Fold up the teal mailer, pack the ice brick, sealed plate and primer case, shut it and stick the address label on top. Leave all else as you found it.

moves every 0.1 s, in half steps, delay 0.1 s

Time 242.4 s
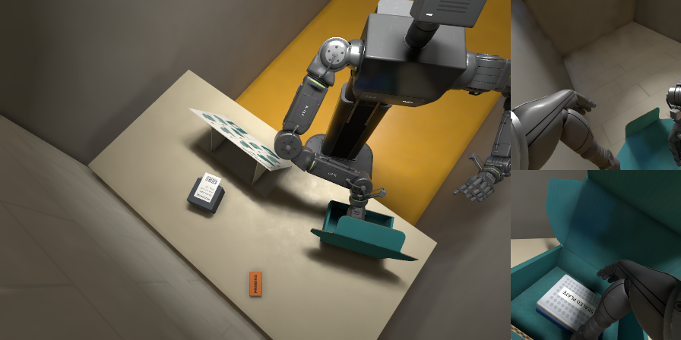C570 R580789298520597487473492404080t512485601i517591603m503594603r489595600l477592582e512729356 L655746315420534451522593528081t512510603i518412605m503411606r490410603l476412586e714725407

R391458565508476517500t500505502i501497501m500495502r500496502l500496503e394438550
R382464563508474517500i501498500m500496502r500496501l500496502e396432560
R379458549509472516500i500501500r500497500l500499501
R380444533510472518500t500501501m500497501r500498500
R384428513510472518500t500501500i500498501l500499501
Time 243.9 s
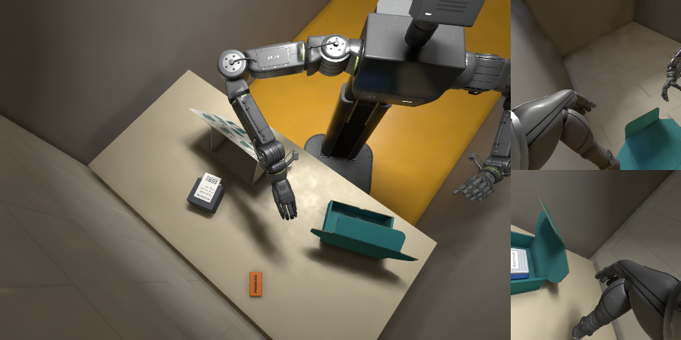C570 R511744307511597477533474409080t512492604i518585606m503587605r489587602l477586587e470689403 L655745315420534451522593528081t512510603i518412605m503411606r490410603l476412586e714725407

R396418489472474491500
R421432492476478493500
R456458497
hold
R500496500498498498500
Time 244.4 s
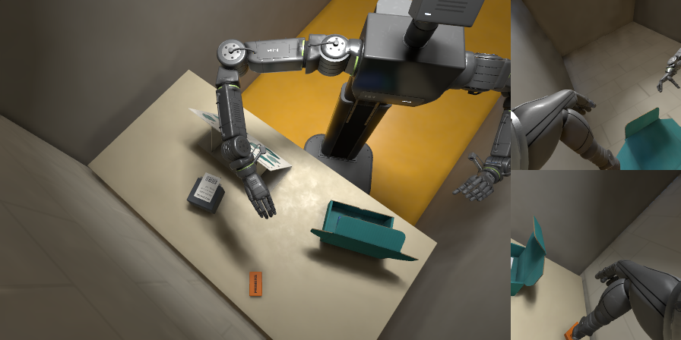C570 R494730304520591463544458420080t512492604i518585606m503587605r489587602l477586587e470687410 L655745315420534451522593528081t512510603i518412605m503411606r490410603l476412586e714725407

hold
hold
hold
hold
B504498502
B514495508
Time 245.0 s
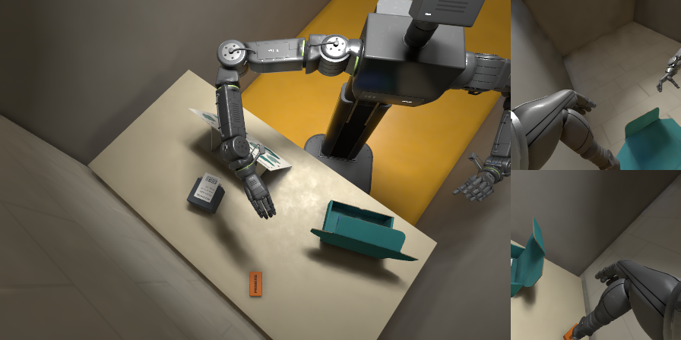C570 R494730304521591463544457421080t512492604i518585606m503587605r489587602l477586587e470688410 L655745315420534451522593528081t512510603i518412605m503411606r490410603l476412586e714725407

B528490515
B540486522
B549483527
B554482530
B557481531
